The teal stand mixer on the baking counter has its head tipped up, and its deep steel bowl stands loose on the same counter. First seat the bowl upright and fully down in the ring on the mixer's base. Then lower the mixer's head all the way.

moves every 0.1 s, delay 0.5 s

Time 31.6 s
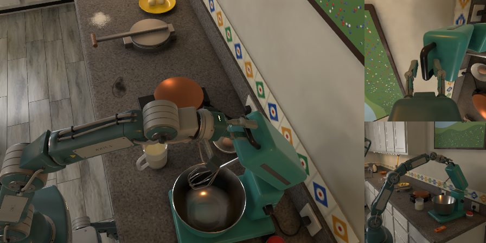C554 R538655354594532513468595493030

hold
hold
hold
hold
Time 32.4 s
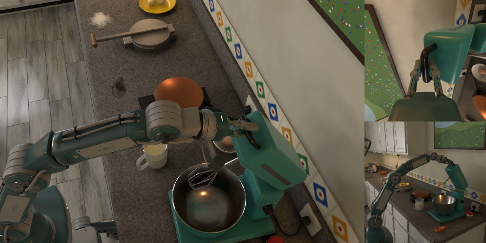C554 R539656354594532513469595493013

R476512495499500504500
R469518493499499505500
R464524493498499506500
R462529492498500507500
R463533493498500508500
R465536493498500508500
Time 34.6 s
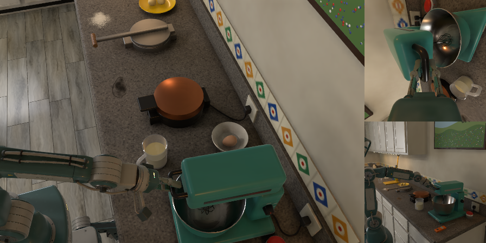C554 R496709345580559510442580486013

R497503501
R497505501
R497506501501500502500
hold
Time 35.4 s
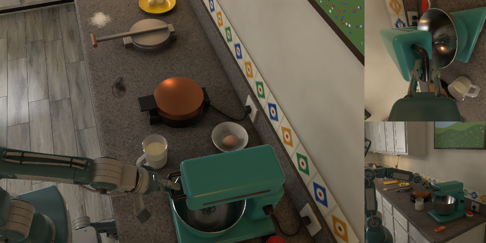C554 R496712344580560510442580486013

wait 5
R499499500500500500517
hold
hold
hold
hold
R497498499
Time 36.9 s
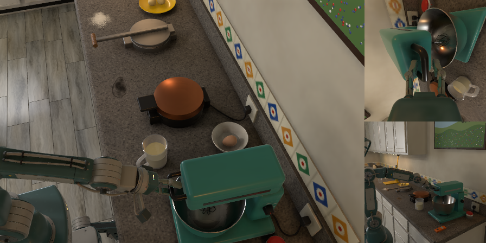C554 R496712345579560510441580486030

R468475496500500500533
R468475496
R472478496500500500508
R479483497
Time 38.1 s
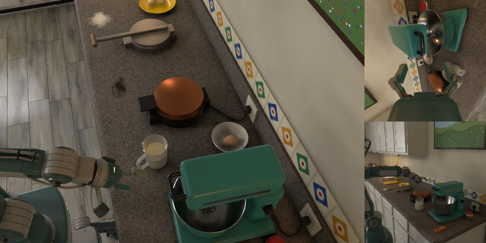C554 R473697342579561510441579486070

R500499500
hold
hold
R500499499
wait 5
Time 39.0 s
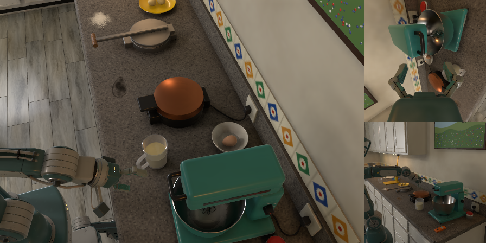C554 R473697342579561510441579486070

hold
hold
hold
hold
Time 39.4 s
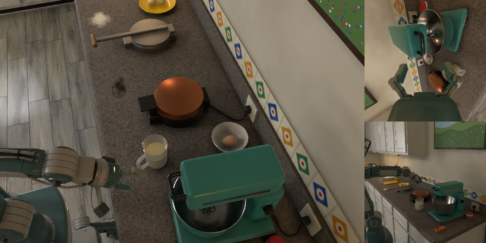C554 R474697342579561510441579486070

hold
hold
hold
hold
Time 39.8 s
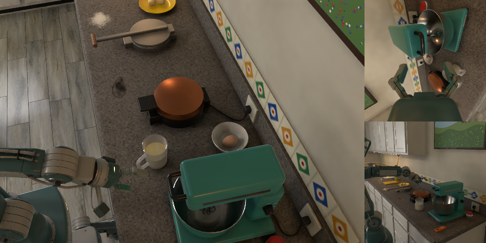C554 R474697342579561510441579486070

done
